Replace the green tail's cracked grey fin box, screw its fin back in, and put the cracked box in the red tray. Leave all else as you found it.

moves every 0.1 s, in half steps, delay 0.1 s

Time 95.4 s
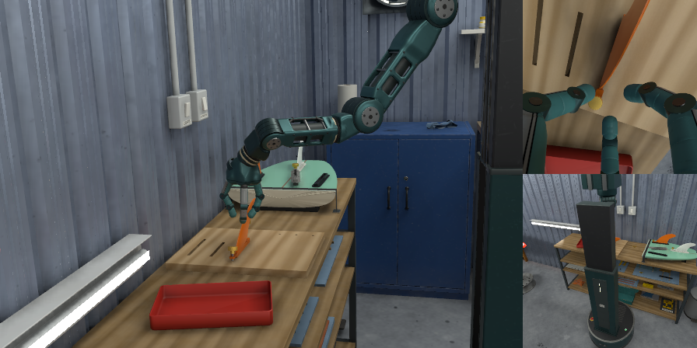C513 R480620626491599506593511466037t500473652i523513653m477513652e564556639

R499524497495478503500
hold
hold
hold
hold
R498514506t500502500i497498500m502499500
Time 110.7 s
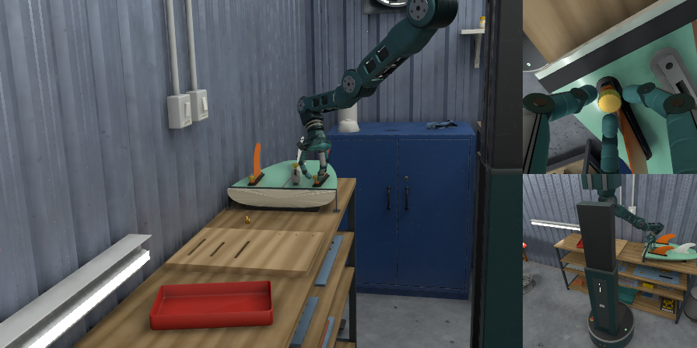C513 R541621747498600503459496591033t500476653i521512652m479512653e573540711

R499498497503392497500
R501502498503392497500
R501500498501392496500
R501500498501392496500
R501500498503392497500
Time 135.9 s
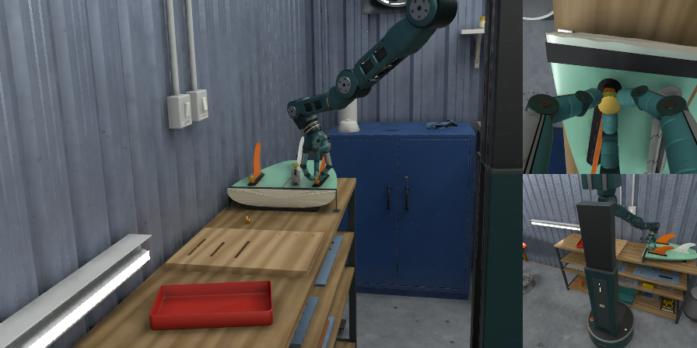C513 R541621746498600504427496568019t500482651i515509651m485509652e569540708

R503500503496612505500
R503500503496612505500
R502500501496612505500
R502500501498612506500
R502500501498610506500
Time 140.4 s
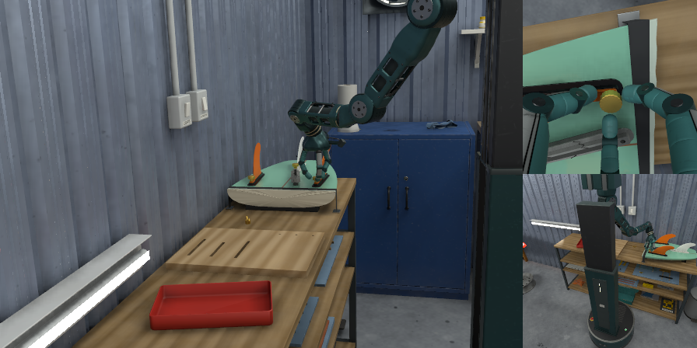C513 R541621747499600501434499425033t500475652i521512653m479512652e578559688

R501502498501390498500
R502500501501392498500
R502500501500392500500t500501500i499499500
R502500501500406500500t500505500i495497500m504498500
R502502501502426501500
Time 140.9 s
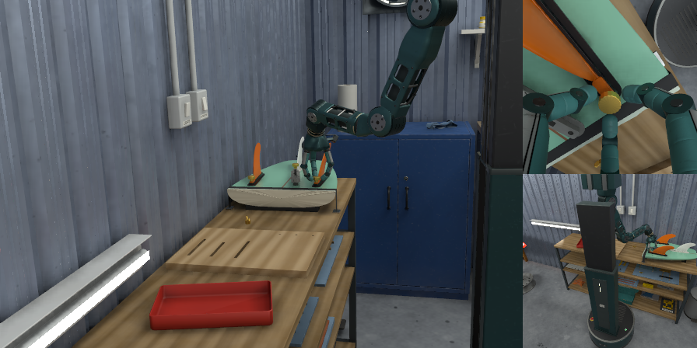C513 R541621747500600499527499404031t500477652i520512653m479512652e590567681

R499502502502454501500t500505500i495497500m504498500
R499500502500482500500t500504500m504498500
Rt500501499i498499498m502499499
Rt500504498i493496496m507496497
Rt500509496i487493493m512493494
R500500500500520500500t500515493i480489489m519489489
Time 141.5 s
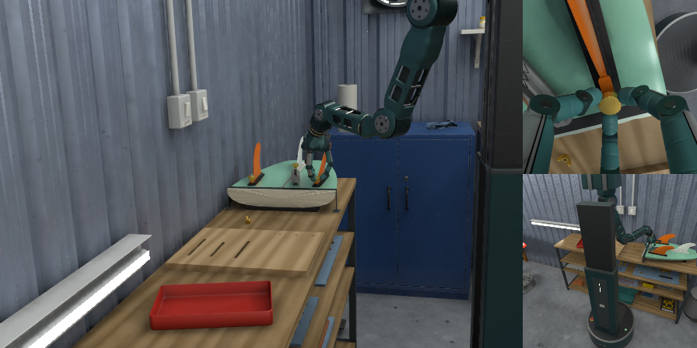C513 R541621747500600500546500411022t500481652i516509652m483510652e592567681

R501500498500544500500t500519490i475486484m524486484
R501500498500572500500t500515492i480488487m520488487
R501500498500596500500t500513494i483490490m517490490
R499500497500606500500t500514493i482489489m519489489
R498500499501610503500t500516492i479488487m522487487
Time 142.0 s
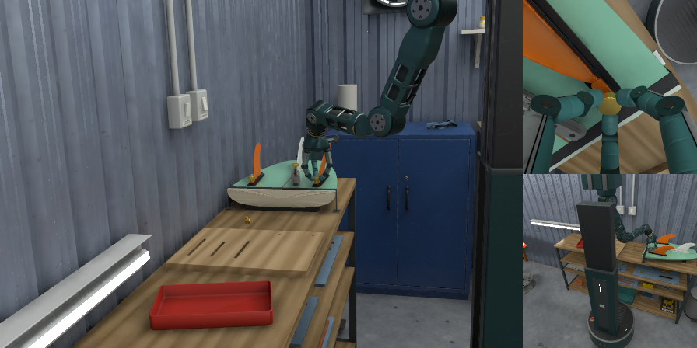C513 R541622747500600500486500401019t500483651i514508652m484509652e585564683

R498500499501610503500t500518490i477486484m524486484
R498500499501610503500
R499500502501610504500
R499498502501610504500
R499498502498610506500
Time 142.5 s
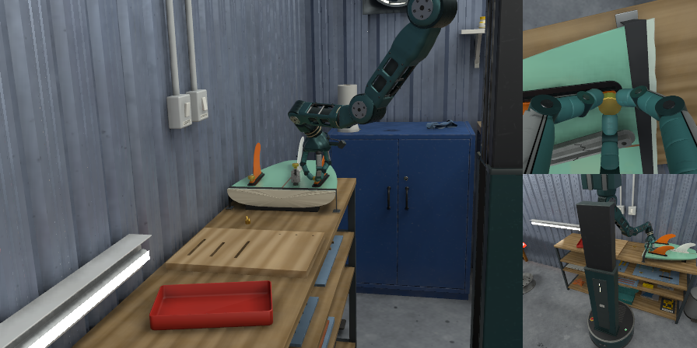C513 R541622746498600503408499462018t500484651i514508651m484509652e573553694

R499500504498610506500
R499498504496612505500
R501498504496612505500
R501498504496610505500
R501498504496610505500
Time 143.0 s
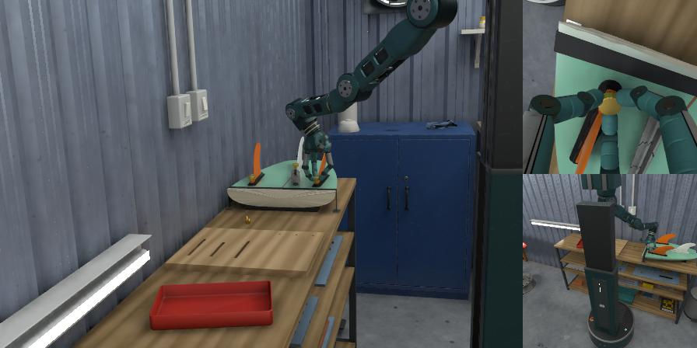C513 R541622746498600504415496552018t500484651i514508651m484509652e569541706

R503498505496612505500
R503498505498612508500
R503500505498612506500
R503500503496612505500
R503500503496614505500
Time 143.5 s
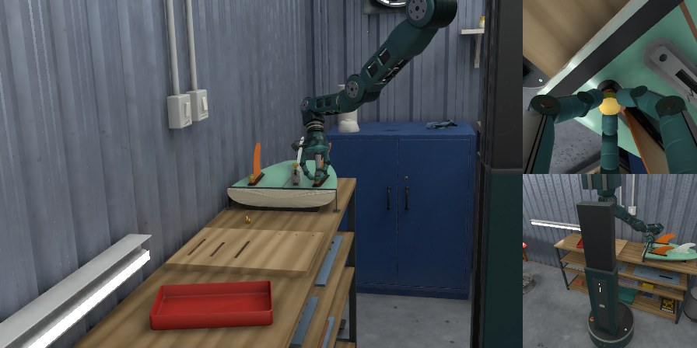C513 R541622746499600504501496600018t500483651i514508651m484509651e577545709

R505500504496614505500
R506500502497612503500
R504500501497612501500
R502500501497614501500
R501500503499616502500m521488486
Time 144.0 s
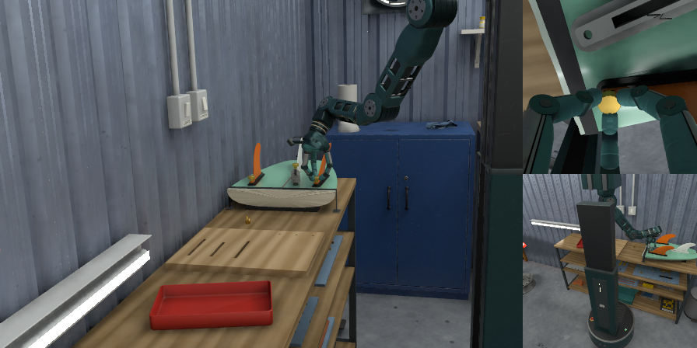C513 R541622746501600500592499540018t500482651i515509652m486508650e591561695

R501500503499614502500
R499500502501612503500t500518491i479487487m518489489
R499500502504598501500t500509496i490494495m509495495
R499500502502578501500t500501500i501500500m501500500
R497500501501548503500t500499500i502501501m500500499
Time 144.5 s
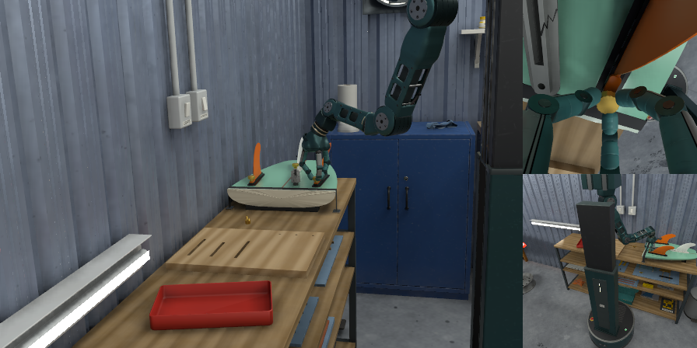C513 R542622746501600499585499447019t500480652i514508651m485509651e594567683

R497500501502520501500t500499499i503502500m500500499
Rt500498499i502501500m500500499
Rt500497500i503502500m499501500
Rt500499500i501501500m500500499
R500496500t500497500i505503500m496502500
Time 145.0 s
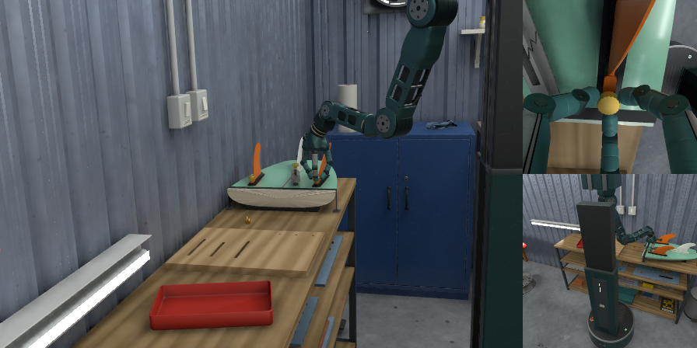C513 R541622747500600500576500435026t500477652i518510652m482510651e594567682

R500488500t500497501m495503501
R500478500i505503501
R500472500t500498501
R491466508505488497500t500499500m499501501
R479464521513468492500
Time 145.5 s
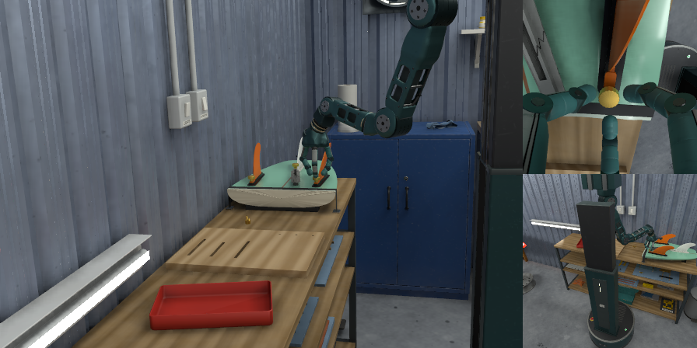C513 R541616747500600500577500436036t500474653i523513652m477513652e593567683

R466466533521450486500
R460474540527438481500
R460482546532430479500
R462490547534426477500
R465498545534426477500
